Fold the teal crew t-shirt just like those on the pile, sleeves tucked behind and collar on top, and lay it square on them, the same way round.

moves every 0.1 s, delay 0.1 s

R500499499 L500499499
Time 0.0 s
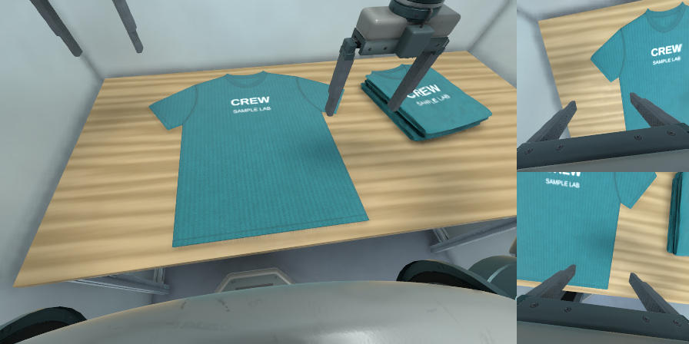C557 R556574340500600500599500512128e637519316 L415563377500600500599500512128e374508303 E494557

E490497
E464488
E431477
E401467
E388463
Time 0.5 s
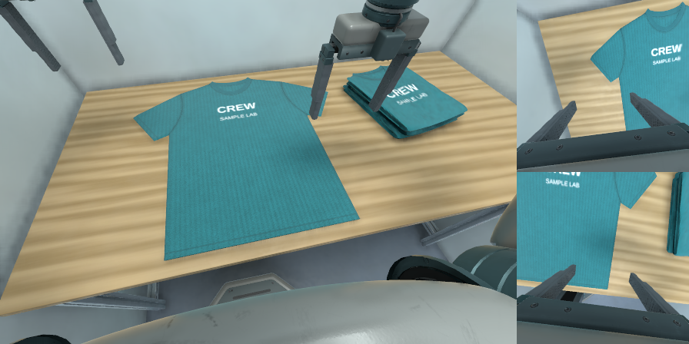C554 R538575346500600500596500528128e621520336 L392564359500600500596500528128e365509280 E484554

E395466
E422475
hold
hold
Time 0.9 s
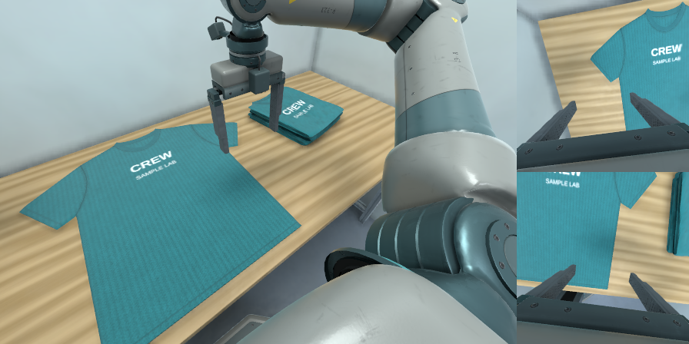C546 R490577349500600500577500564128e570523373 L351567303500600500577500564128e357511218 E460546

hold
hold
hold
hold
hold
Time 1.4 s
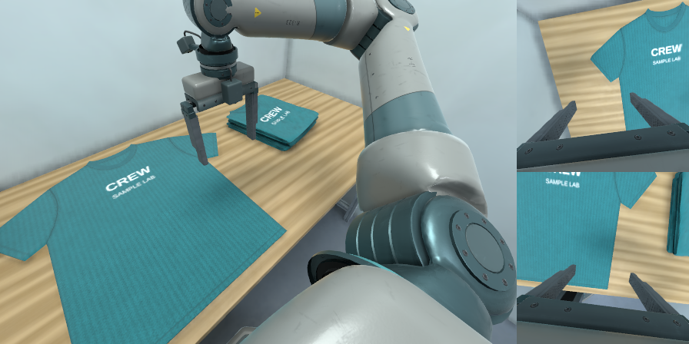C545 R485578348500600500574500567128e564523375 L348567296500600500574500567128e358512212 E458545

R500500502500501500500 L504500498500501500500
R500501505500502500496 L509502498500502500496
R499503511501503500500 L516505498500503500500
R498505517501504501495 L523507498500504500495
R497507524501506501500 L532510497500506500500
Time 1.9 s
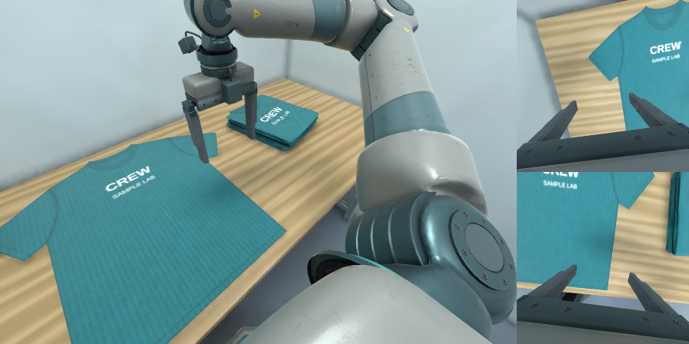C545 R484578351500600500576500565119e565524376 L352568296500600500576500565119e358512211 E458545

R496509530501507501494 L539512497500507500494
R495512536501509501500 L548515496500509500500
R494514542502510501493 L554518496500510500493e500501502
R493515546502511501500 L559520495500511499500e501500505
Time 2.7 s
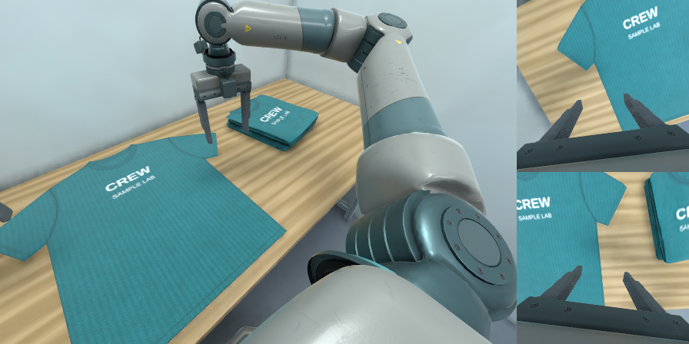C545 R480587378499600502588500547092e565530377 L385580294499600500588501547092e358512213 E458545

R493515549503512501494e489509504 L563521495500512499494
R493515549503512501500e487508504 L563521495500512499500
R492515548502512501493e485507504 L563521495500512499493
R492514548502512501500 L563521495500513499500
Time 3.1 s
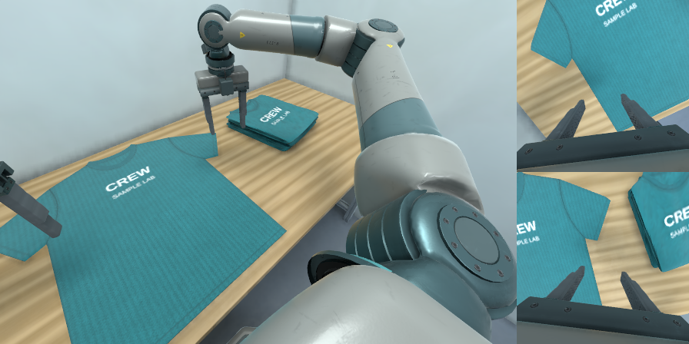C545 R477593394498600504594500535079e562533378 L405587293499600500594501535079e360512222 E458545

R492514549503512501493 L562521495500513499493
R493515549503512501500 L562521495500512499500
R492515549503512501493 L562521495500512499493
R492514548503512500500 L563521495500512499500
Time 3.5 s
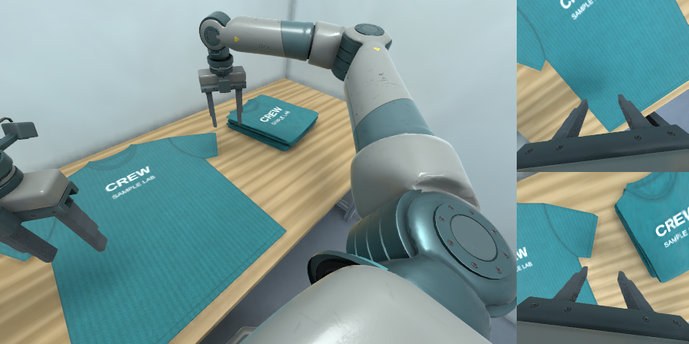C545 R475598410498600506598500522065e557535379 L425594292499600500598501522065e365512234 E458545

R492514548503512500494 L563521495500512499494
R492514547503512500500 L562521495500512499500e529503549
R492514546503512501495 L560520494500512499495e532503549
R493513542503511501500 L555519495500511499500
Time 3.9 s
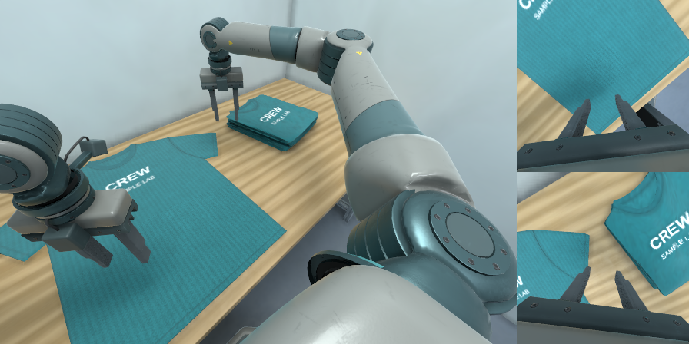C545 R472603425499600508600500509054e548538380 L445601291500600500600501509054e374513250 E458545

R493511538502510500497 L550516495501510500497
R494509532502508500500 L542514496501508499500
R494506526502506500500 L534511496501506499500
R496504518502505500500 L525508496500504499500
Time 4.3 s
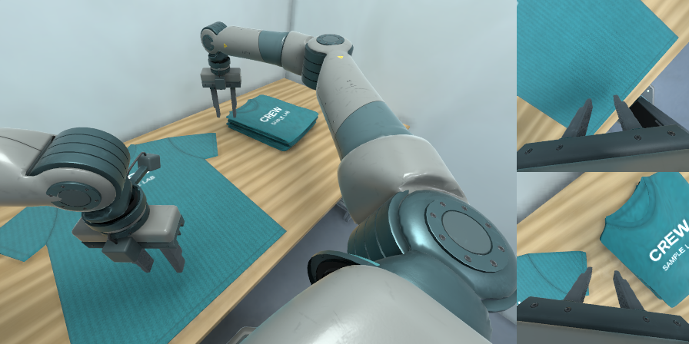C545 R470607437500600509600500499051e539540380 L459606290500600500600500499051e383514262 E458545

R498503512 L518505497500503500500
R499501506 L511503498500502500500
hold
hold
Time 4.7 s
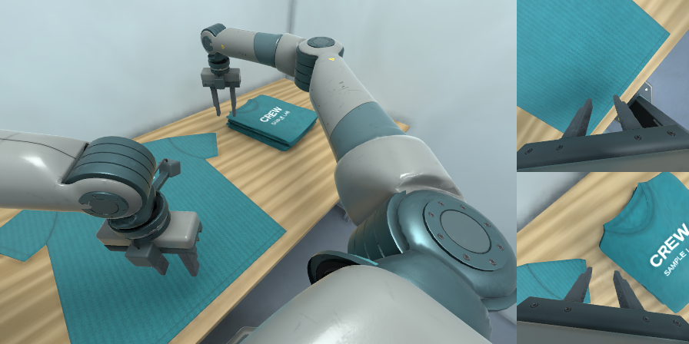C545 R470608440500599510600500496051e537541380 L464608290499600500600501496051e387515266 E458545

R499498499
hold
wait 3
R500497497 L500498498
hold
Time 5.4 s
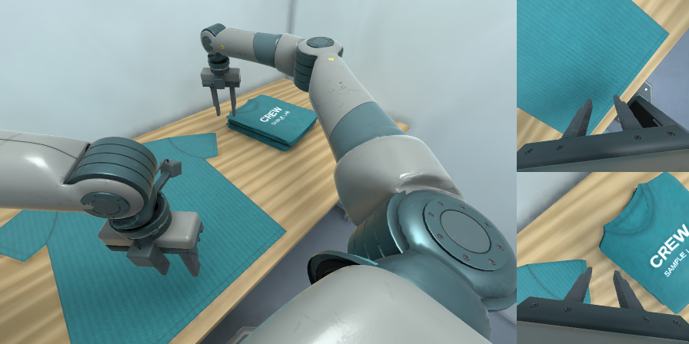C545 R470608440500599510600500496051e536541380 L464608290500600500600500496051e387515266 E458545

hold
L500499498
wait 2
B500500502
B500498508
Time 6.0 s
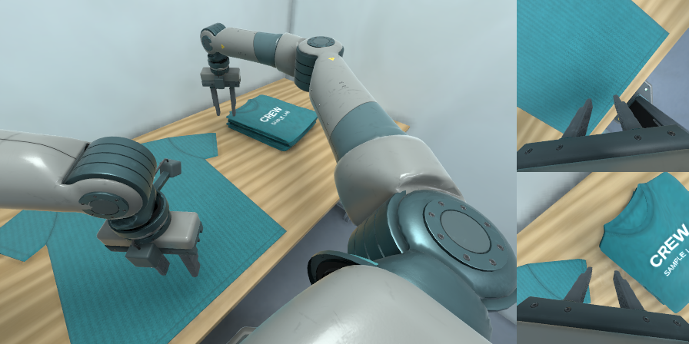C545 R470607440500599510600500496051e536541380 L464608289500600500600500496051e387515266 E458545

R500498498 B499494519
B499490531
B499487542
B499484552
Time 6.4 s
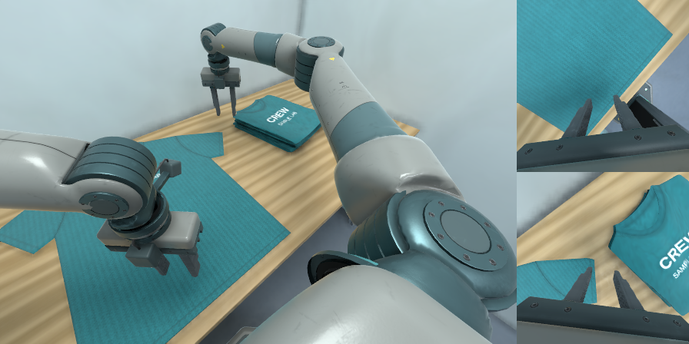C545 R470607440500599510600500496051e535541381 L464608290500600500600500496051e386515265 E458545

B498482561
B498480568
B499478574
B499477579
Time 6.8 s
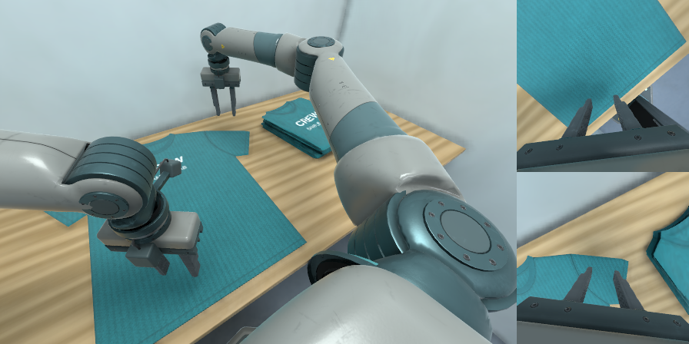C545 R470607440500599510600500496051e533541381 L464608289500600500600500496051e386515263 E458545

B499476581
B498476581
B498476580
B498477578
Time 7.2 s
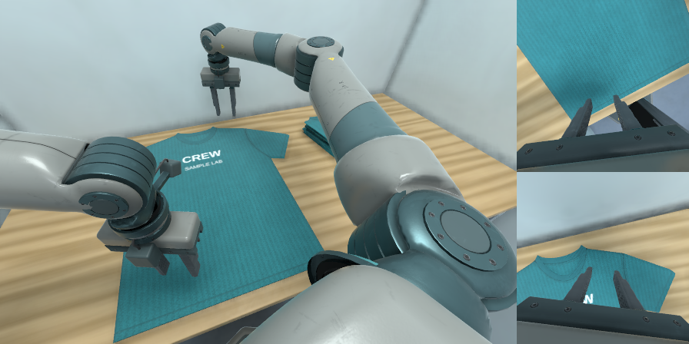C545 R470607440501599510600500496051e533541381 L464608289500600500600500496051e386515263 E458545

B499478574
B499480567
B499483559
B499485550
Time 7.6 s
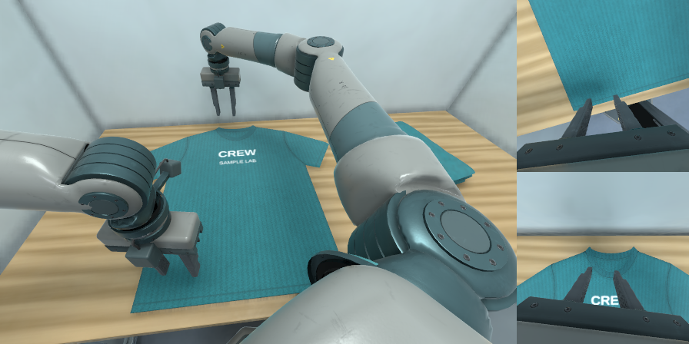C545 R469607440501599510600500496051e534541381 L464608289500600500600500496051e386515264 E458545

B499488540
B499491529
B499495518
hold
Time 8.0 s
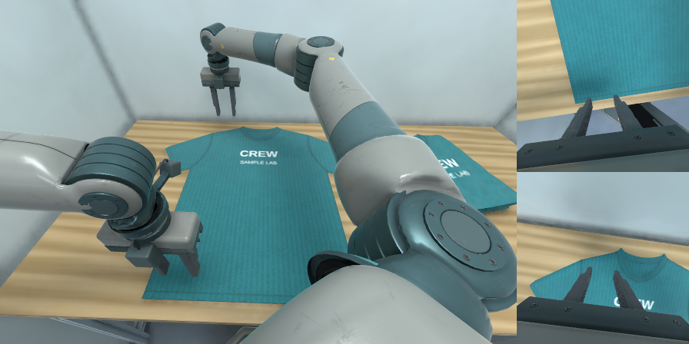C545 R470607440501599510600500496051e536541380 L464608289500600500600500496051e387515266 E458545

hold
hold
hold
R501502499 L500503499
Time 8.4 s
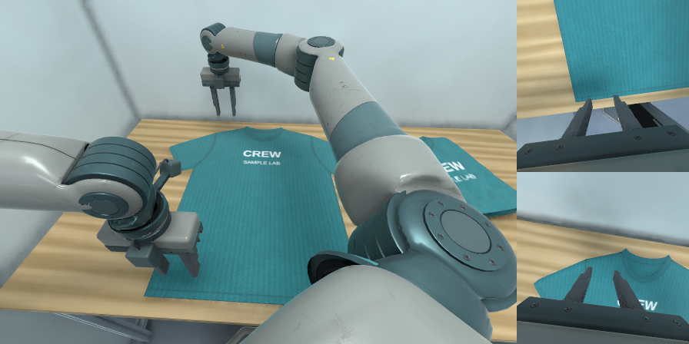C545 R470607440500599511600500496051e537541380 L464608289500600500600500496051e387515266 E458545

R501507499 L501507499
R501514499499500500500 L501515498
R501521499 L501521498
R501525499498500500500 L501526498
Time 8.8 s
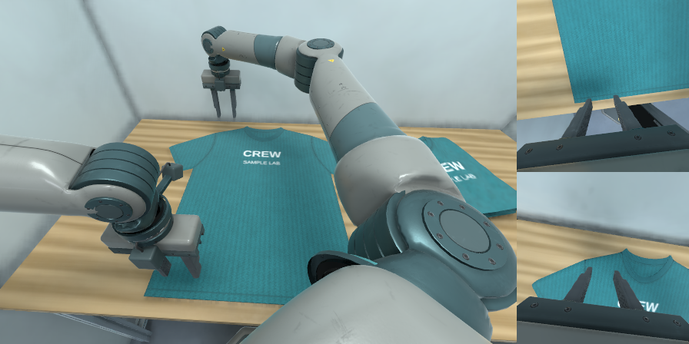C545 R470611440500600510600500496051e536543380 L464612289500600500600500496051e387518268 E458545

R501528499498500500500 L501528499
R502528499498500500500 L502529498
R502529499498500500500 L502529498
R502528500498500500500 L502529498
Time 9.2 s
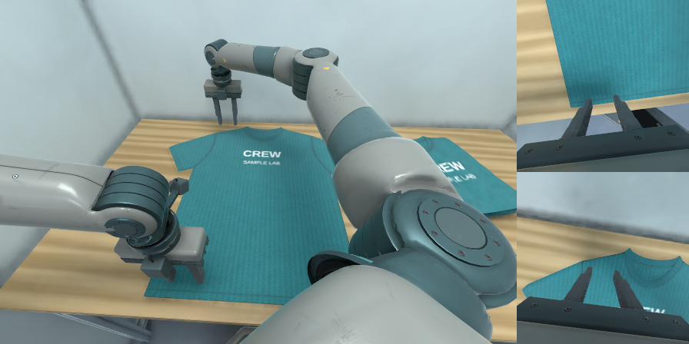C545 R470621440501600507600500496051e536548380 L464621289500600500600500496051e388524271 E458545

R502527499 L501527499
R501521500499500500500 L501522499
R501516499 L501516499
R500508499 L501509498
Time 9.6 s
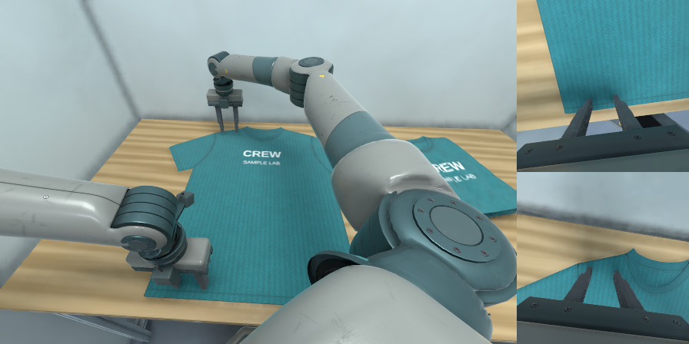C545 R471629441501600506600500496051e534552380 L465629289500600500600500496051e388530273 E458545

hold
L500501499
hold
hold
hold
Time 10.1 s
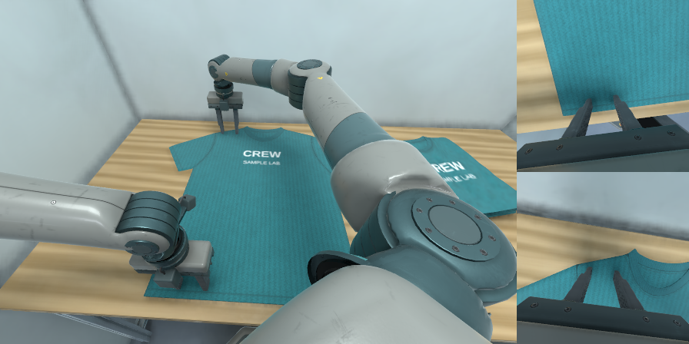C545 R471630441501600506600500496051e534552380 L465630289500600500600500496051e388531274 E458545

hold
R500500498 L500500498
R500501498 L500501498
R500502498 L500502498
R500503499 L500503499
R500503499 L500503499
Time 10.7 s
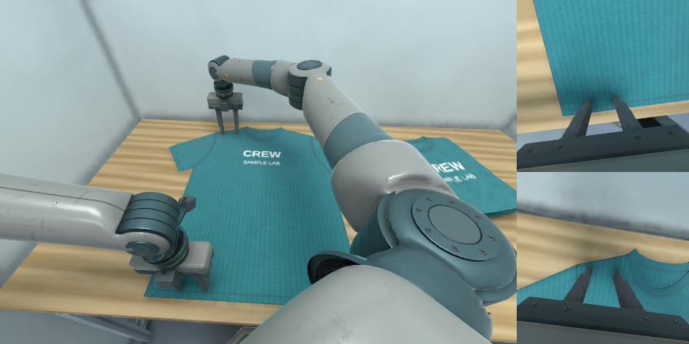C545 R471631441501600506600500496051e534553380 L465631289500600500600500496051e388532274 E458545

R500503499 L500503499
R500503498 L500503499
R501503498500500500497
R501503498 L500502499500500500497
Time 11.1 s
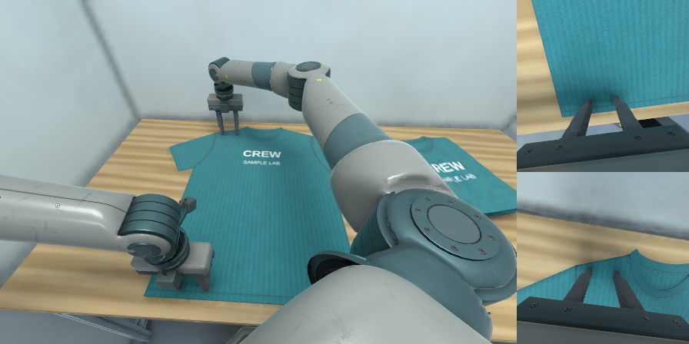C545 R471632441501600506600500496049e534554380 L465632289500600500600500496051e388533274 E458545

L500502499500500500496
L500502499
L500502499500500500503
hold
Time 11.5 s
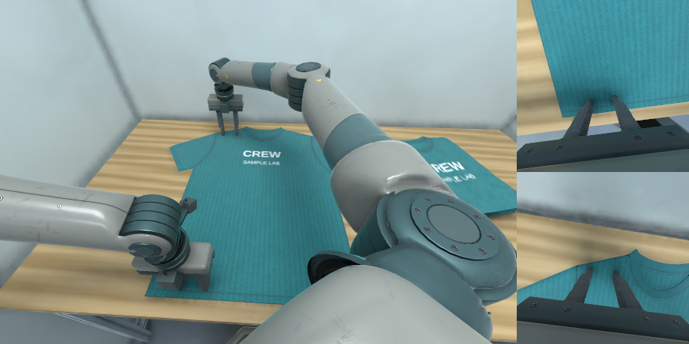C545 R471632441500600506600500496048e533554380 L465632290500600500600500496049e388533274 E458545

R500502499500500500503
hold
hold
R501502499500500500497
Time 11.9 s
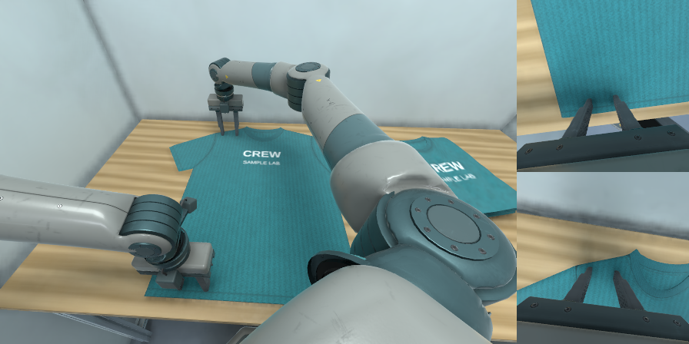C545 R471632441500600505600500496051e533554381 L465632290500600500600500496050e388533275 E458545

hold
hold
R501502499500500500495 L500501499500500500493
hold
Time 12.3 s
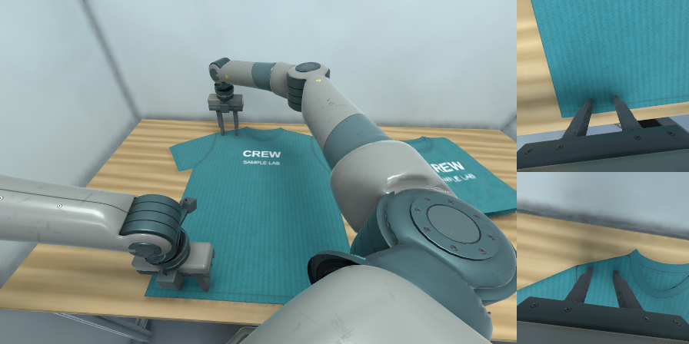C545 R471632441500600505600500496044e533554380 L465632290500600500600500496048e388533274 E458545

hold
hold
R500502498500500500495 L500502498500500500496
hold
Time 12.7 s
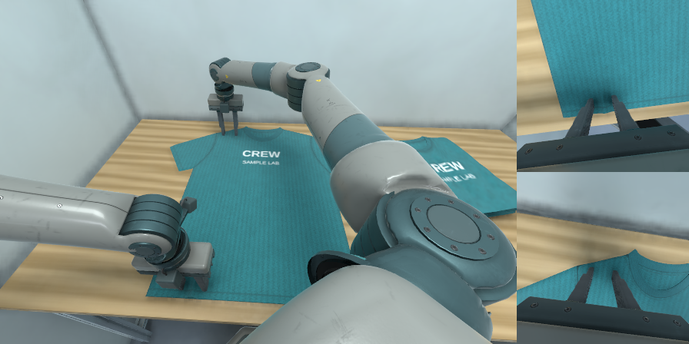C545 R471632441500600505600500496039e533554380 L465632290500600500600500496039e388533274 E458545

R500502499501500500494 L500502498500500500494
hold
R501502499500500499495 L499501499500500500495
hold
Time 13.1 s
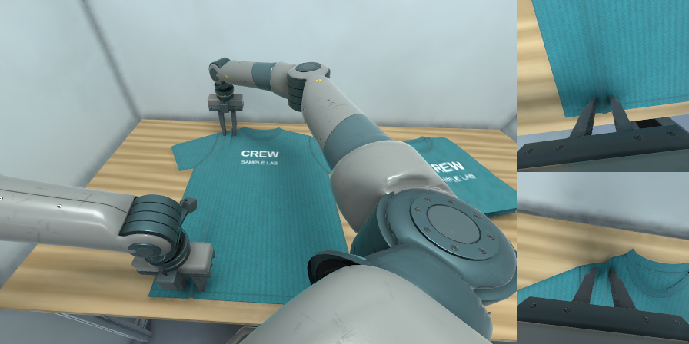C545 R470632441500600505600500496029e533554381 L465632290500600500600500496029e388533274 E458545

R501501499500500500495 L499502499500500500494
R501502499
R501502499501500500495 L500502498500500500495
L500501498
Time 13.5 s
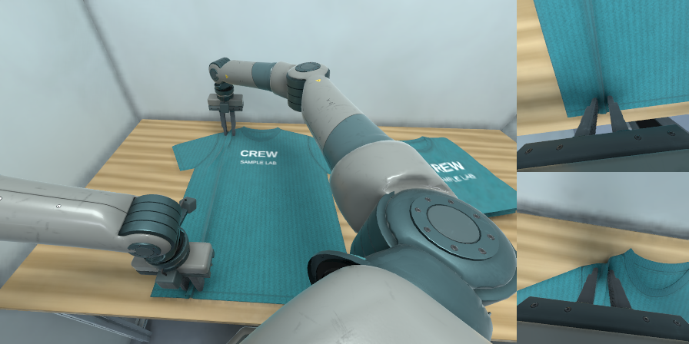C545 R471632441500600505600500496019e533554380 L465632290500600500600500496019e388533274 E458545

R501502499500500500494 L500501498500500500495
L500502499
R501502499500500500496 L500502499500500500495
hold
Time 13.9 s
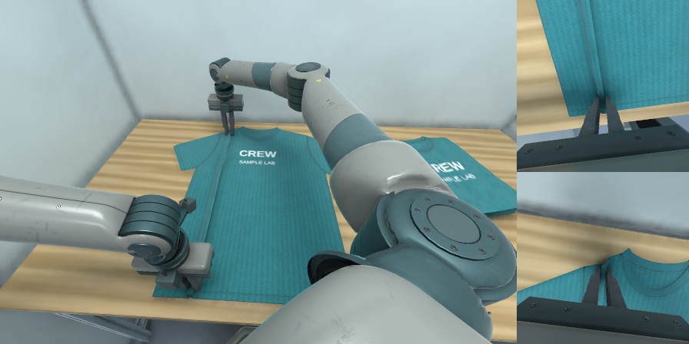C545 R471632441500600505600500496010e533554380 L465632290500600500600500496009e388533274 E458545

R501502499501500499497 L500501499500500500497
hold
hold
R500502498500500500500 L500502499
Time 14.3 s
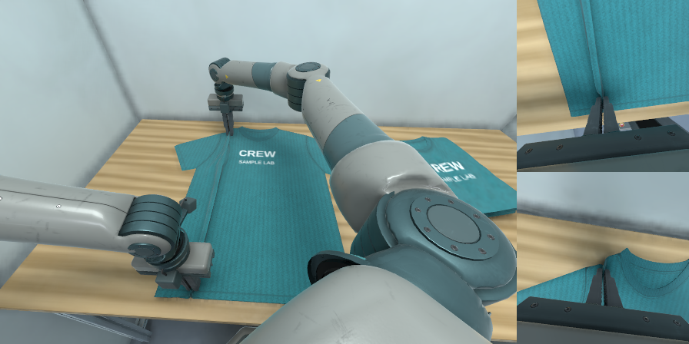C545 R471632441500600505600500496005e533554380 L465632290500600500600500496004e388533274 E458545

hold
hold
hold
hold
R501502499
hold
L500501499
hold
hold
L499502499
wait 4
R501503499
hold
hold
R501502499 L500501499
hold
L500502499
hold
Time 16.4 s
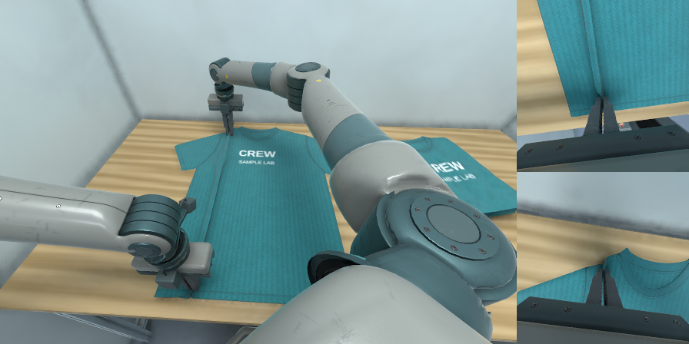C545 R471632441500600505600500496005e533554381 L465632290500600500600500496004e388533274 E458545

hold
hold
hold
hold
hold
L500501499
hold
hold
L499502499
hold
hold
hold
hold
hold
R501503499
hold
L500501499
R501502499
L500502499
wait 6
L500501499
hold
hold
hold
R501500499 L500499498
R502498499501499499500 L501496498500499499500
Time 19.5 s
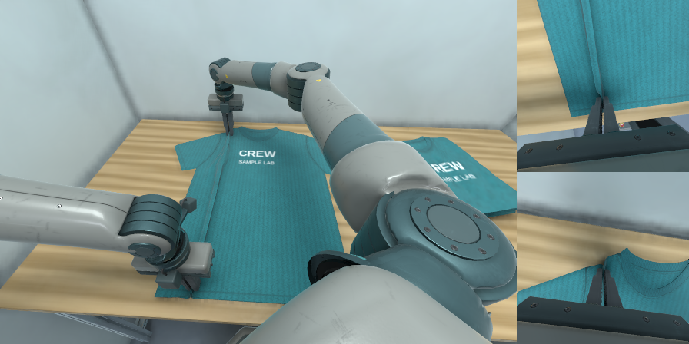C545 R471632441500600505600500496005e533554380 L465632290500600500600500496004e388533274 E458545

R503493498 L502492498
R505487498502499498500 L504487498500500498500
R507481498502500498500 L506482498500500497500
R509477498502500498500 L509478498500500496500
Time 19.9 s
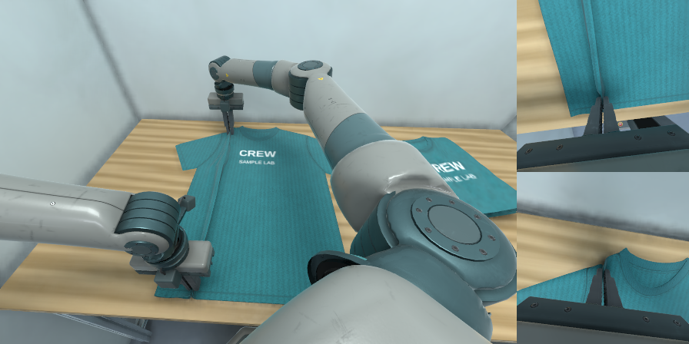C545 R472629441502600506600499497005e535552380 L466629289502600500600498496004e387532273 E458545

R512474498503500497500 L512475498500500494500
R516472498503500497500 L515473498499500493500
R520470498504500496500 L519471498499500492500
R522470497504500496500 L522471497499500491500
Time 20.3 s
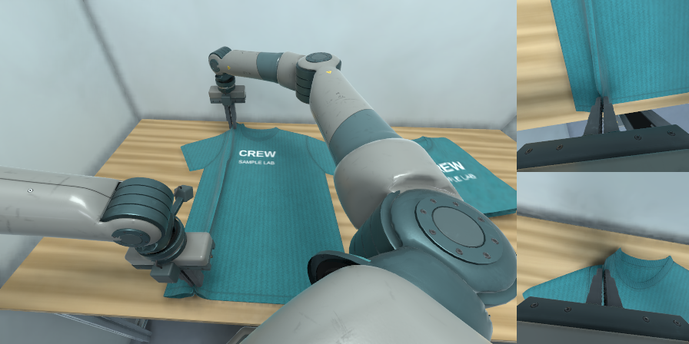C545 R476621441504599510600496497005e540548380 L470621289509600499600491497004e386528271 E458545

R525470498505500496500 L525471497500500491500
R526471498505500496500 L526472497500500490500
R527471497505500495500 L526472497500500490500
R526470497504499495500 L526472497500500490500
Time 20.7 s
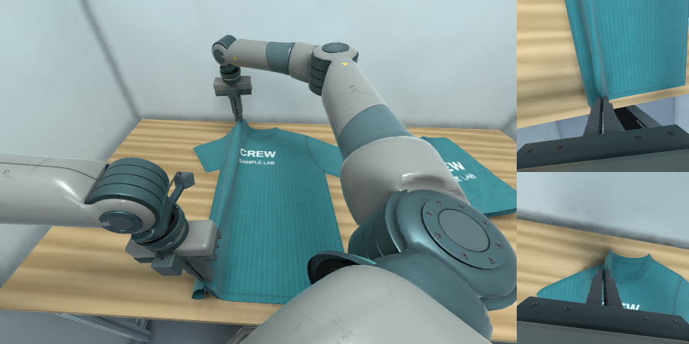C545 R484612440509598515600492496005e548543380 L478612289519598499598481497004e385527270 E458545

R525470497504499495500 L526471497500500490500
R525470498504499496500 L526471496499500490500
R526470498504500496500 L526471497499500490500
R526470497504500496500 L526471497499500491500
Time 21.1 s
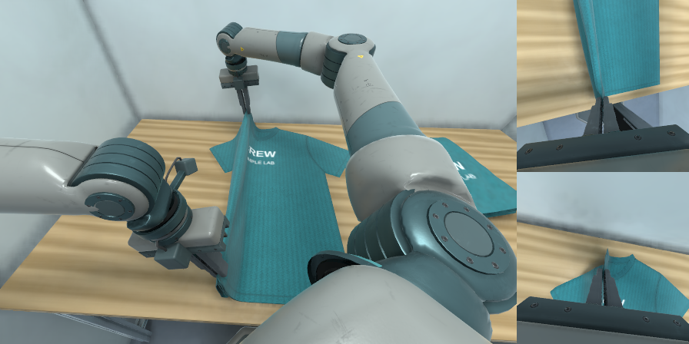C545 R492603440513597520599487497005e555538379 L487603288529596499596471497004e386526270 E458545

R526470497503500496500 L526471497500500491500
R526470497503499496500 L526470497500500491500e502496501
R526470497503499496500 L526470497500500490500e503497501
R526469497504499495500 L526470496499500490500
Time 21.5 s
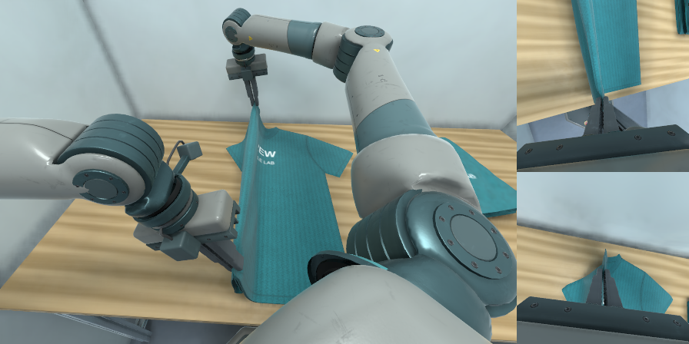C545 R501594440517596523599483497005e561535378 L495593288538592499592462497004e387524270 E458545

R526469497504500495500 L526471496499500491500
R526470497503500495500 L527471497500500491500
R526470498503500496500 L526472497500500491500
R526472498503499496500 L526473497500500491500
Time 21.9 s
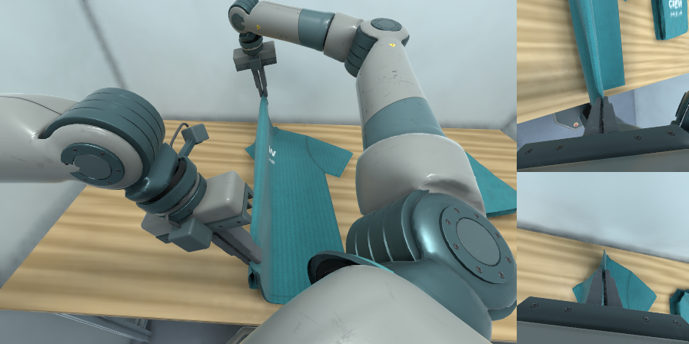C545 R509585439522594527598478496005e566532376 L503584287547588498588453497004e389523272 E458545

R523474497 L524475497500500492500
R521477497502499497500 L521478497500500493500
R518480497502500497500 L517481497500500494500
R514484498e505492497 L514484498500500495500
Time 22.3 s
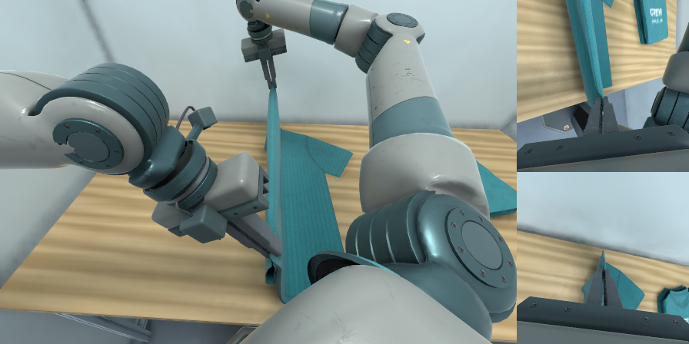C545 R516577439524592529597476497005e571530375 L510577287554584498584446497004e391522273 E458545

R510487498501500498500 L510488498500500496500
R507491498 L508491498
R505494498
L503497498500500499500
